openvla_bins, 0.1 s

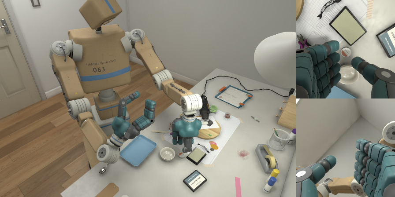R -25 11 831, 54 -84 6, 81 53 24, 43, tips 0 -36 180, 43 33 184, 14 33 184, -14 33 184, -43 33 184. L 182 233 981, 0 81 59, 5 59 -81, 25, tips 0 27 180, 43 -24 184, 14 -24 184, -14 -24 184, -43 -24 184. Camera 1605, 0 -81 -59

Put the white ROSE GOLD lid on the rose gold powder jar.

128 128 128 128 128 128 71 128 128 128 128 128 128 128 128 128 128 128 128 128 128 128 128 128 129 128 128 129 44 128 129 128 128 127 128 128 127 128 128 127 128 128 127 128
